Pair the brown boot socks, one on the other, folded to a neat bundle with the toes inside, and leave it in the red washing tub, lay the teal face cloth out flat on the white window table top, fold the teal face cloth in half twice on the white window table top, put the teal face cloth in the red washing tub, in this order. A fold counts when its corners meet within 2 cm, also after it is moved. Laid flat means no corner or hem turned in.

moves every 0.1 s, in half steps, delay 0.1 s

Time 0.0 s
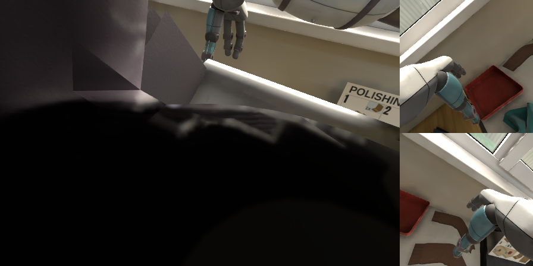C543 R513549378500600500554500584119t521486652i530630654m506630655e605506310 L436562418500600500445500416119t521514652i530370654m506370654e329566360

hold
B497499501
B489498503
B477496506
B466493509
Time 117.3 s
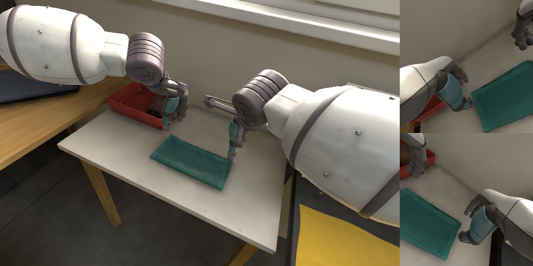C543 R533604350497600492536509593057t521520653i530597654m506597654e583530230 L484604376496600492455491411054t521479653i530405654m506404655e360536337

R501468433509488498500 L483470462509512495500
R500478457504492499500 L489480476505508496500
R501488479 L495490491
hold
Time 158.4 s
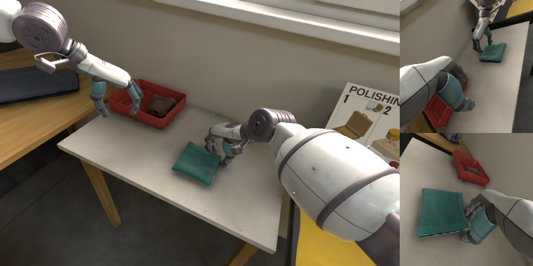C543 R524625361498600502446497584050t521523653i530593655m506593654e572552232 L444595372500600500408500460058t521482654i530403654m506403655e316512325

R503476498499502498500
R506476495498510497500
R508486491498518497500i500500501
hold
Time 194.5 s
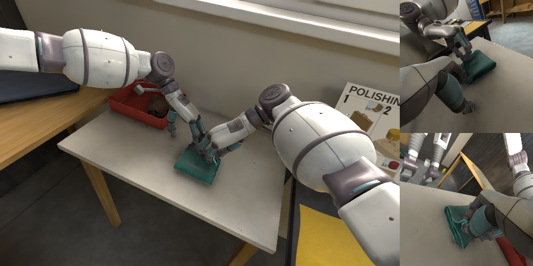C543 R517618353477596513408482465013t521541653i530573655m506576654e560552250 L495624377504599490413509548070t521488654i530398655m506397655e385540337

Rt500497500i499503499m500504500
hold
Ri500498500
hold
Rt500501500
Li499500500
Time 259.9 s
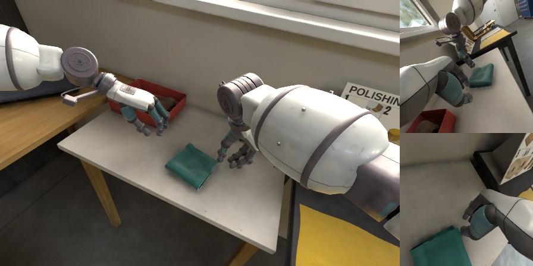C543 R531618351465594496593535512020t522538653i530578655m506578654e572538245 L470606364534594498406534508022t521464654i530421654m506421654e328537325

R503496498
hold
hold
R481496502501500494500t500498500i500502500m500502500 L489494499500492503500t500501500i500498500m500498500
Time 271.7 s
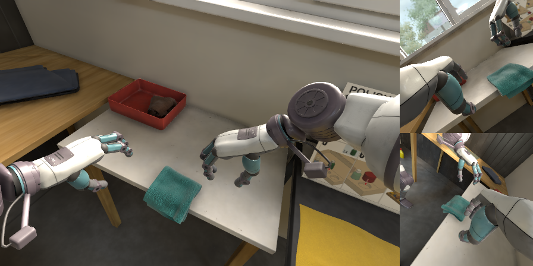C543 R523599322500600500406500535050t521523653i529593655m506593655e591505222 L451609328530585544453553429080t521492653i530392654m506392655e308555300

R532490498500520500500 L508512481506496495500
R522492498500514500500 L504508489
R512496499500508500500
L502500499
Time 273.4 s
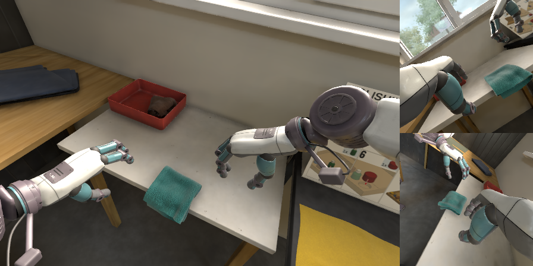C543 R530598321500600500413500548050t521523653i529593655m506593655e594503214 L453612324531582548457558431080t521492653i530392654m506392655e317550312

Le526470533
Le526470533
Le527470532
L502500499e530468532
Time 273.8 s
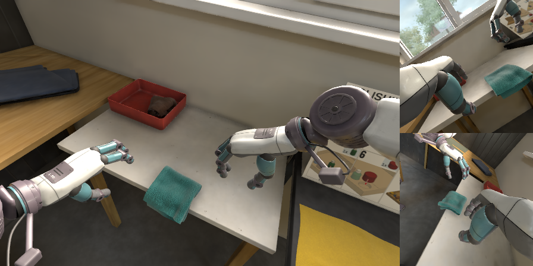C543 R530598321500600500413500549050t521523653i529593655m506593655e594503214 L453612324531582549457558431080t521492653i530392654m506392655e322543319

Le533468533
Le533468533
R500502500 Le534468532
Le537466532
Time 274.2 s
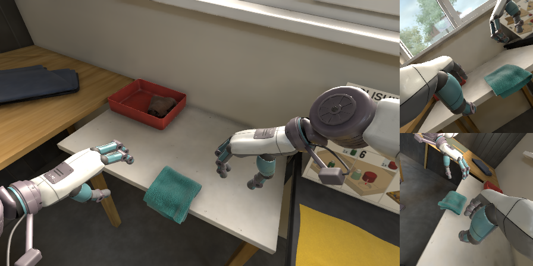C543 R530598321500600500413500548050t521523653i529593655m506593655e594503214 L453612324531582548457558431080t521492653i530392654m506392655e329536326

Le539464531
hold
Le512490509
hold
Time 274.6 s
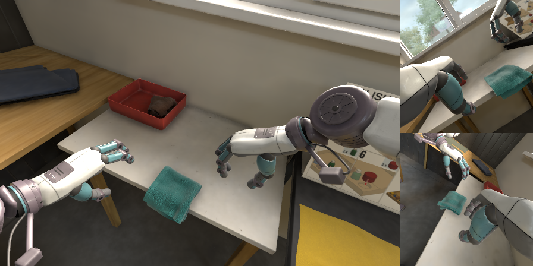C543 R530598321500600500413500548050t521523653i529593655m506593655e594502214 L453612324531582548456557431080t521492653i530392654m506392655e335530331

hold
hold
hold
L516508488505498496500e514536492
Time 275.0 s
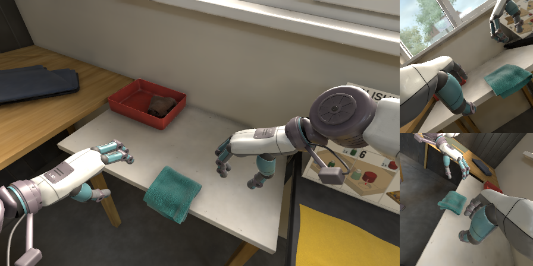C543 R530598321500600500413500548050t521523653i529593655m506593655e594503214 L453612324531582548456557431080t521492653i530392654m506392655e336530332

L533518474512496493500e531576484
L548532458520494490500e563600484
L561538448525494486500e593608483
L569540449525492486500
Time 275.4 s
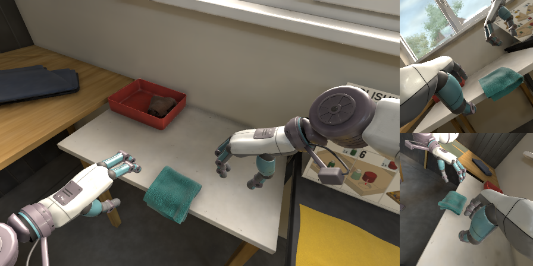C543 R529597321500600500413500549050t521523653i529593655m506593655e594503214 L461616318534575557462567436080t521492653i530392654m506392655e343543329

L571546455523492487500e579618452
L570548473521494488500e548610438
L564550494517496492500e528594435
L554538514511498494500e516562452
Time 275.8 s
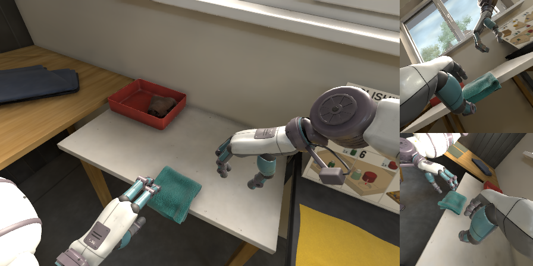C543 R530598321500600500413500548050t521523653i529593655m506593655e594503214 L476625311536561570472579446080t521492653i530392654m506392655e360567320

L542526528505500496500
L533512540503502498500
L524504544
L517500542
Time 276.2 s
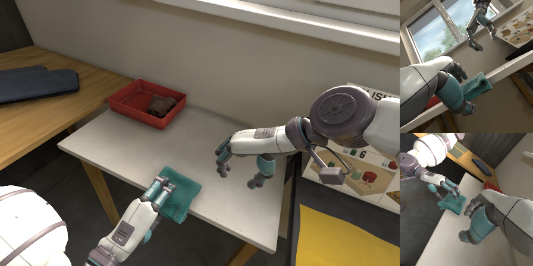C543 R530598321500600500413500549050t521523653i529593655m506593655e594502214 L485630318537557573474582449080t521492653i530392654m506392655e364575314

L514498535e505486514
L506498521
hold
hold
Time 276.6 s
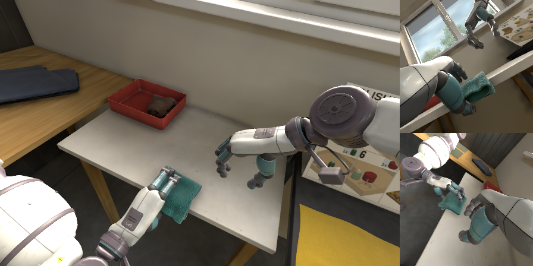C543 R530598321500600500413500548050t521523653i529593655m506593655e594502214 L487629324538557573474582449080t521492653i530392654m506392655e366573316

hold
hold
L499498498t500496500i500503500m500502500
L499496496498500501500t500493500i500506500m500505500
L498494494i500506500m500505500
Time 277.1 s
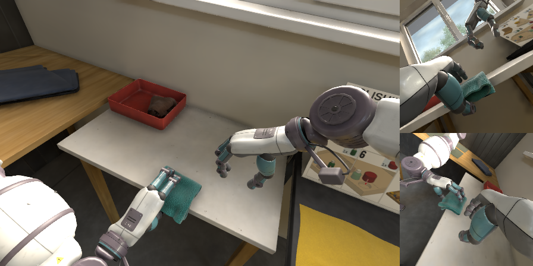C543 R530598321500600500413500548050t521523653i529593655m506593655e594503214 L487629323538557573474582449076t521490653i530394654m506393655e365573316

L498494497t500495500i500506500m500505500
L498496497t500496500i500505500m500505500
L498494497t500496500i500505500m500505500
L499494496t500496500i500505500m500505500
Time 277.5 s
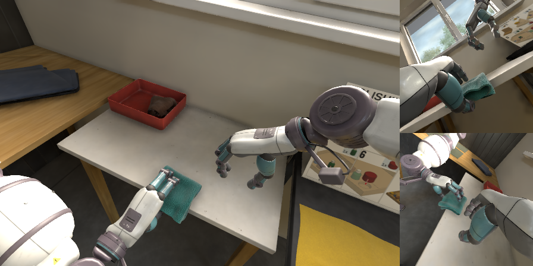C543 R530598321500600500413500548050t521523653i529593655m506593655e594503214 L487628322537558573473582449063t521484653i530401654m506400655e365573316

L499494496t500496500i500505500m500505500
L500494497498500501500t500496500i500505500m500505500
L499494498495500504500t500496500i500504500m500505500
L499494498494500502500t500496500i500504500m500505500
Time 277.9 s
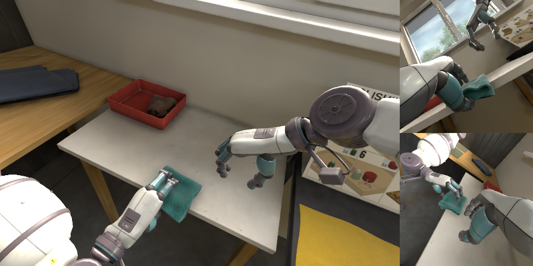C543 R530598321500600500413500549050t521523653i529593655m506593655e594503214 L486627322537559572473581448052t521480653i530408654m506406655e364573316

L499494498494500502500t500496500i500504500m500505500
L500494500494500502500t500496500i500504500m500505500
L500494500492500503500t500496500i500504500m500505500
L499494498494500505500t500496500i500504500m500505500e499490508
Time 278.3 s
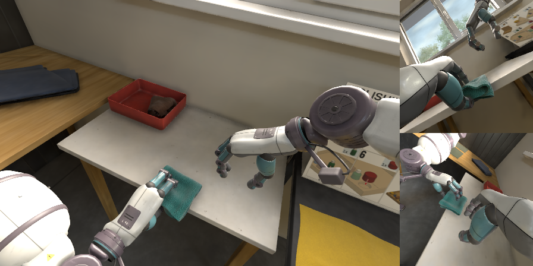C543 R530598321500600500413500549050t521523653i529593655m506593655e594503214 L486626321536563569471578444042t521475653i530413654m506412655e363571317

L499492498495500504500t500496500i500504500m500505500e500490510
L500492500494500502500t500496500i500504500m500505500
L500492503492500503500t500496500i500504500m500505500
L500492503494500502500t500495500i500504500m500505500
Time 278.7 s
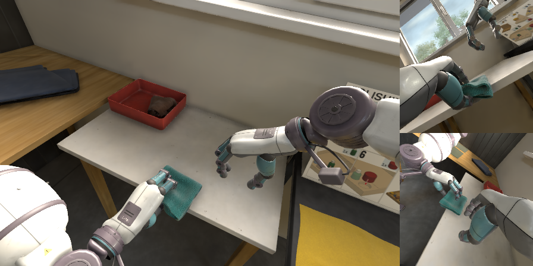C543 R530598321500600500413500549050t521523653i529593655m506593655e594503214 L486624321534567566469574440032t522471653i529418654m506419655e362570318

L500492500495500504500t500495500i500504500m500505500
L500494500494500505500t500495500i500504500m500505500
L500492500492500503500t500495500i500504500m500505500
L502492499494500502500t500495500i500504500m500506500
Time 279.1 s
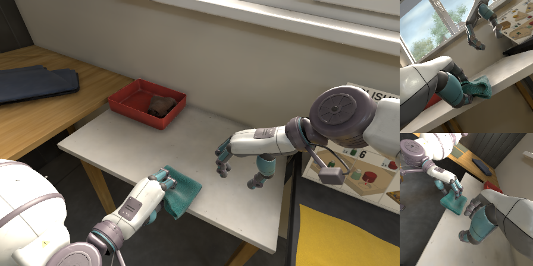C543 R530598321500600500413500549050t521523653i529593655m506593655e594503214 L486623321532571563467571437021t522465653i529423654m506425655e361568319

L500492500494500502500t500495500i500505500m500506500
L500496500t500495500i500505500m500506500
L499500498t499494500i500505500m500506500
Lt500493500i500506500m500507499
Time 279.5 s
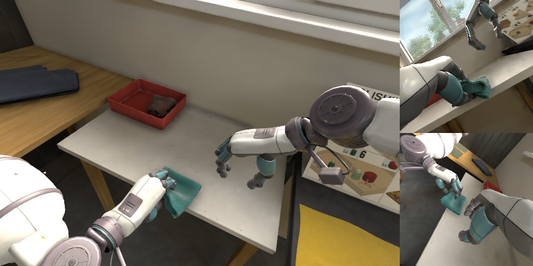C543 R530598321500600500413500548050t521523653i529593655m506593655e594503214 L486622321531573560466568435011t522461654i529428655m506431655e360567320

L499502498t500495499i500506500m500507499
Lt500497499i500508500m500507499
Li500509499m500502499
Lt501488497i500507497m500505497
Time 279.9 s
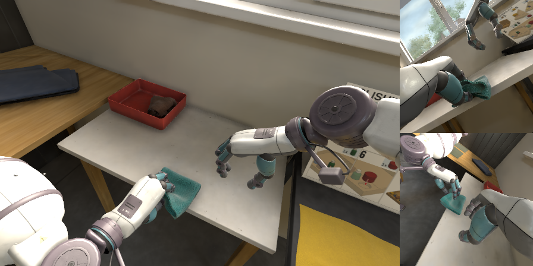C543 R530598321500600500413500548050t521523653i529593655m506593655e594503214 L486622321531573560467568435009t521463655i530432656m505436656e360568320

Lt502475493i500513494m501508495
Lt504464488i499518491m501512494
Lt504462486i499521490m501513494
hold
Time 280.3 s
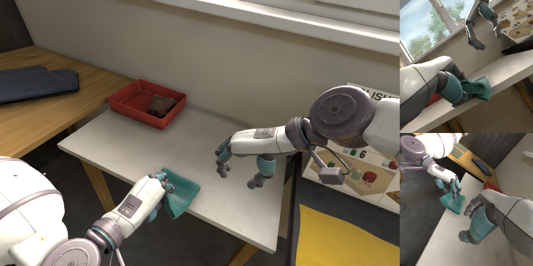C543 R530598321500600500413500548050t521523653i529593655m506593655e594503214 L486622321531573560467568435004t521460654i529434655m505435656e360568320

hold
hold
hold
L501478502502498499500e505492506
L502452503506496498500e506486511
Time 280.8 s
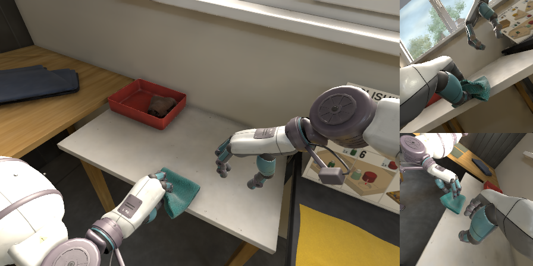C543 R530598321500600500413500548050t521523653i529593655m506593655e594503214 L486622321531573560466568435004t519459654i525434655m503436656e360567320

L504428505509496495500e507484512
L501414507511494494500e504482515
L495406519511494494500e497472520
L487410538509494495500t506465487e484462522
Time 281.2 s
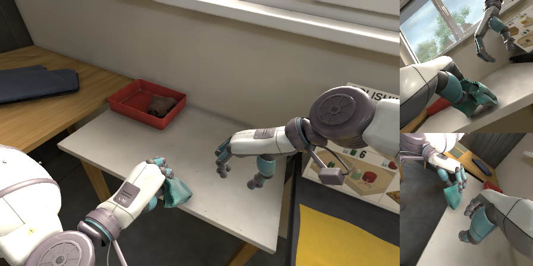C543 R530598321500600500413500548050t521523653i529593655m506593655e594503214 L486605322532568566471573439004t519459654i525433655m503436656e361564323

L471436560506496498500e457452520
L458462580m504514493e437446516
L450476592e425442510
L447482594e424442506
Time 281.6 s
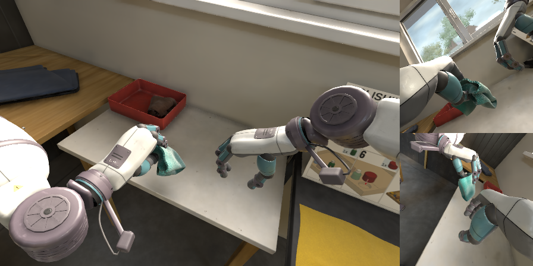C543 R530598321500600500413500549050t521523653i529593655m506593655e594503214 L479593337531565569473576441004t519459654i525433655m506435656e353554327

L448480593500500500500e426442502
L448484590m499515492e430446498
L448482590498500501500e435446495
L448482593e438448492
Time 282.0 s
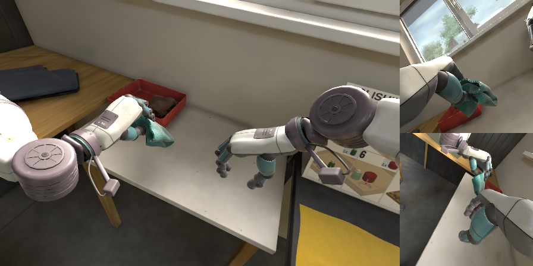C543 R530598321500600500413500549050t521523653i529593655m506593655e594503214 L468589357531566569473575440004t519459654i525433655m506435656e337541328

L448480593e444452490
L448482590e449456489
L451484594497500500500e456460489
L455488595e464466490
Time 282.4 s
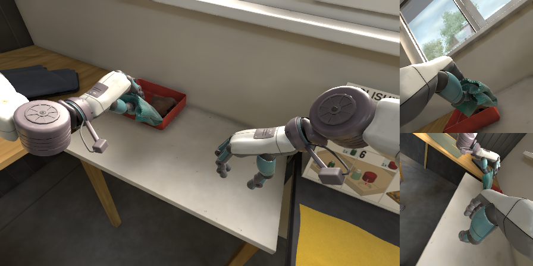C543 R530598321500600500413500549050t521523653i529593655m506593655e594503214 L457585377530566569473575440004t519459654i525433655m505435656e325531326

L460494599e478474494
L467500601e489480499
L475506602e501488504
L479510604e512494509
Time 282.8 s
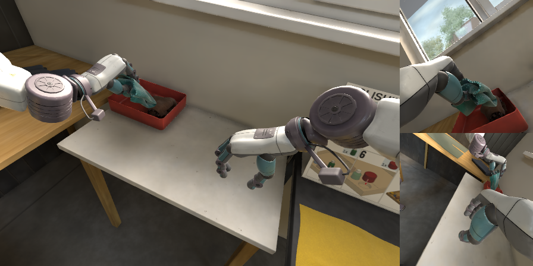C543 R530597321500600500413500549050t521523653i529593655m506593655e594503214 L449584399530567568473574439004t519459654i525433655m505435656e320525324

L483514602e517500512
L484514601e523502513
L486516597e525506513
L487510588e528506514
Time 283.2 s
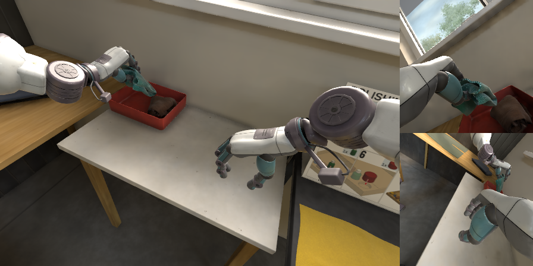C543 R530598321500600500413500549050t521523653i529593655m506593655e594503214 L445587421531567568473574439004t519459654i525433655m505435656e323524327

L492510565
L494504545
L499504521
L501502504
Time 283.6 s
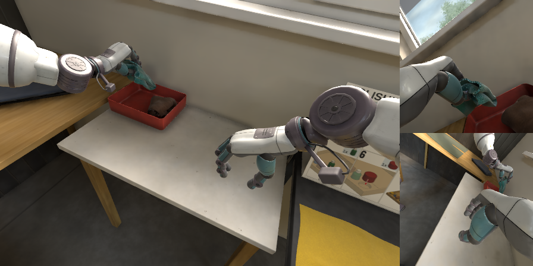C543 R530598321500600500413500548050t521523653i529593655m506593655e594503214 L443589434531567568473574439004t519459654i525433655m505435656e328525329

hold
hold
hold
hold
hold
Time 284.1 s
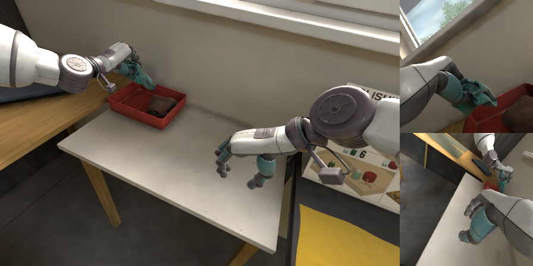C543 R530598321500600500413500548050t521523653i529593655m506593655e594503214 L443589434530567568473574439004t519459654i525433655m505435656e328526329

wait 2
L500502500
L501518502
L500536503
L500552503e517522502
L500558503498500501500e521522504
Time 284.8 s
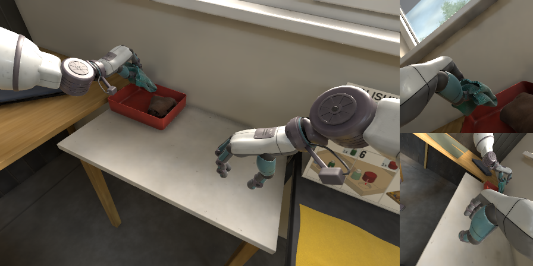C543 R530598321500600500413500549050t521523653i529593655m506593655e594503214 L443593434531567568473574439004t519459654i525433655m505435656e329528329

L502560499495500504500e520520503
L498558494489500506500e514514502
L494552489482500509500e508498504
L493550485476500511500e506486508
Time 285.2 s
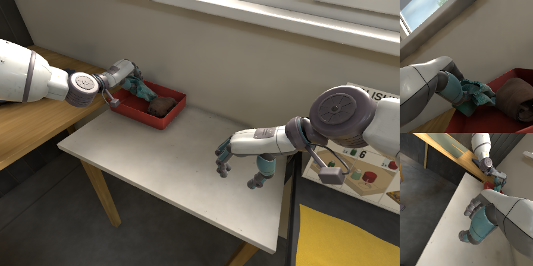C543 R530598321500600500413500549050t521523653i529593655m506593655e594503214 L443606434529570565471571436004t519459654i525434655m505435656e333532329

L496544488471500512500
L497540490471500512500
L498530494474500512500
L496526495477500510500
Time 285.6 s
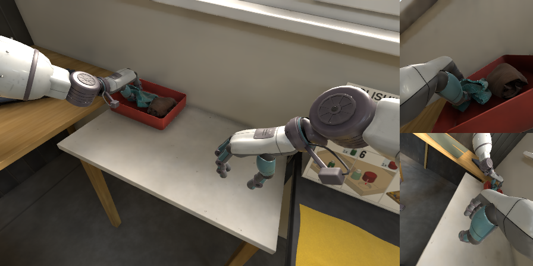C543 R530598321500600500413500548050t521523653i529593655m506593655e594503214 L442616431523583551465556424004t519460654i525434655m505436656e335529332

L497512500486500505500
hold
hold
L502502499
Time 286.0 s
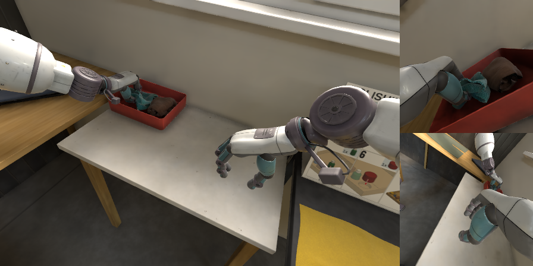C543 R530598321500600500413500548050t521523653i529593655m506593655e594503214 L441620430519589542463546419004t520460654i525434655m505436656e337525333

hold
hold
hold
L500502500
hold
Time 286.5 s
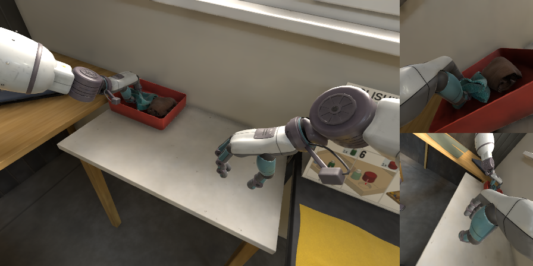C543 R530598321500600500413500548050t521523653i529593655m506593655e594503214 L441620430519589542463546419004t520460654i525434655m505436656e337525333

hold
hold
Lt505467488i504520492m501511494
Lt503483494i504506497m500499497
Lt501501498i501489499m500485499
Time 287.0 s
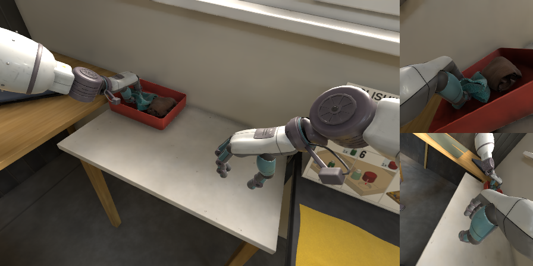C543 R530598321500600500413500548050t521523653i529593655m506593655e594503214 L441620430519589542463546419004t521460654i529434655m505436656e337525333

Lt499507499i497483500
Lt500510500i498483499m501484499
Lt500509500i499488499
Lt500503500i500497500m500496500
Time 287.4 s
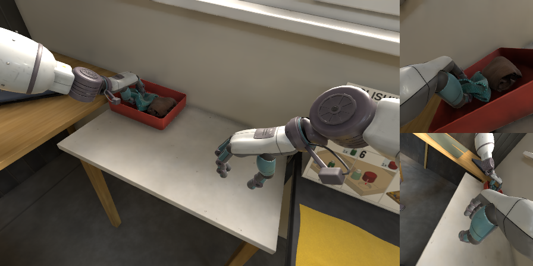C543 R530598321500600500413500548050t521523653i529593655m506593655e594503214 L441620430519589542463546419025t521465653i530419655m505420654e337525334

Li500501501
Lt500499501i500503501
Lt500499500i500502500m500501500
hold
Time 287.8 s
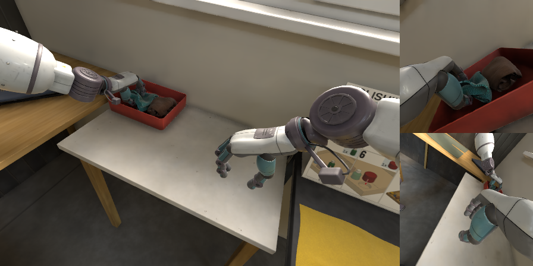C543 R530598321500600500413500548050t521523653i529593655m506593655e594503214 L441620430519589542463546419032t521468653i530416655m505416654e338525334

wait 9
L500498500
hold
hold
hold
hold
hold
L496494495492498503500t500503500i500496500m500496500
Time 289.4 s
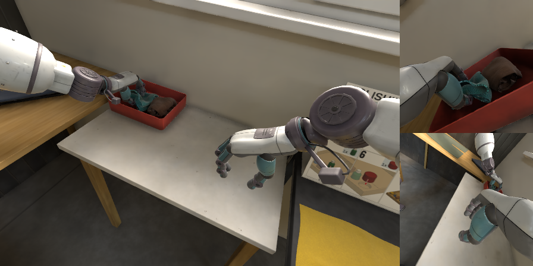C543 R530598321500600500413500548050t521523653i529593655m506593655e594503214 L441620430519589542463546419030t521468653i530417655m506417654e337525334

L494488489485498507500t500507500i500492500m500493500
L495472486477500510500t500509500i500491500m500491500e510424520
L492462483471500512500
L491442489470500513500e512400519
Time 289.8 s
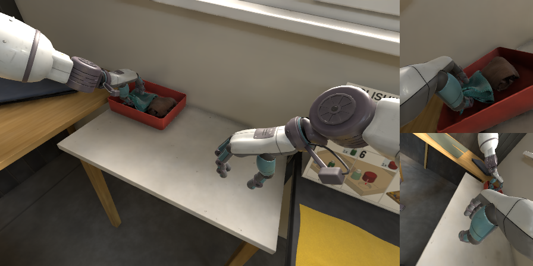C543 R530598321500600500413500548050t521523653i529593655m506593655e594503214 L440617427514594531461534414046t521475653i530409655m505409654e338517336

L488436491469502516500e517398515
L472432499473508514500e502408506
L448432508480514510500e482418493
L429446509483518508500e473432488
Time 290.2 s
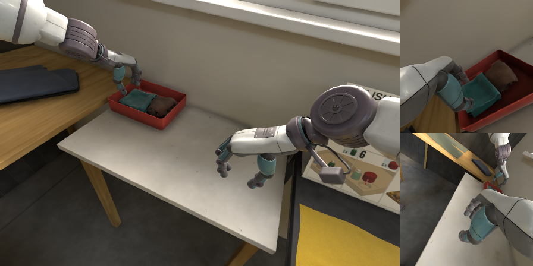C543 R530598321500600500413500549050t521523653i529593655m506593655e594502214 L435603425505599512456513411050t521477653i530407655m505407654e340497338

L430446514485520507500e468454484
L433456514488518507500e464478483
L447466510491514505500e465498484
L465478507494510505500e473510488
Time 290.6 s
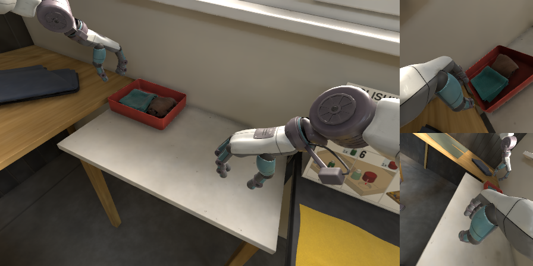C543 R529598321500600500413500548050t521523653i529593655m506593655e594503214 L420593427501600502444502417050t521477653i530407655m505407654e332487335

L483490501
L496496501
hold
hold
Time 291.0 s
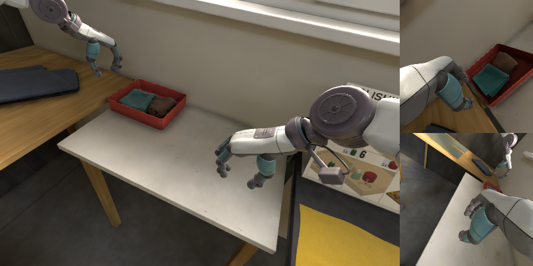C543 R530597321500600500413500549050t521523653i529593655m506593655e594503214 L417591428500600500441500419050t521477653i530407655m505407654e328489333

L503504500t500502500i500498500m500498500
L507506502502500499500t500505500i500495500m500495500e497518500
L514508505503500498500t500508500i500492500m500492500e497526500
L518510504505502496500t501510500i500490500m500490500e501522502
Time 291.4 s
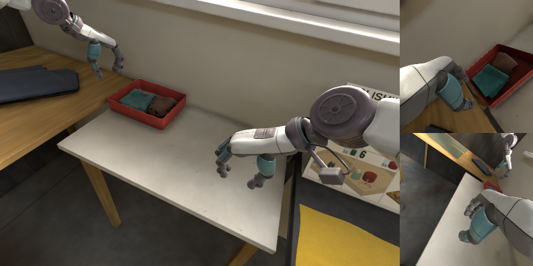C543 R530598321500600500413500549050t521523653i529593655m506593655e594503214 L418592428500600501441501419056t521480653i530404655m505403654e329490333

L526512505506502495500t501511500i500489500m500489500
L530518507506502495500t500511500i500489500m500489500
L533520507506502495500t500511500i500489500m500489500
L533520507508500494500t500511500i500489500m500489500
